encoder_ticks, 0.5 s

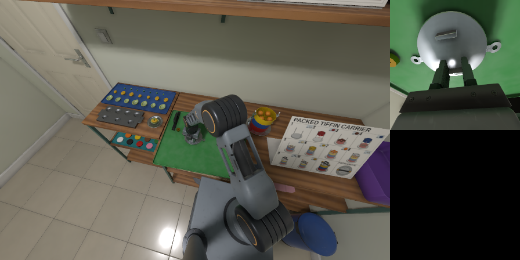R joints -41 49 98 0 33 48, 420 311 23, 1 0 -100, -11 -99 0, 28. Torso joints 547. Base. Head 14 55. Camera 9 185 744, 55 14 -82, 25 -97 0
1583,2600,3163,2043,2422,2590,28,547,0,0,2048,2213,2679

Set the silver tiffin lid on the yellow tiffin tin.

1605,2564,3179,2044,2444,2561,0,547,0,0,2048,2212,2679
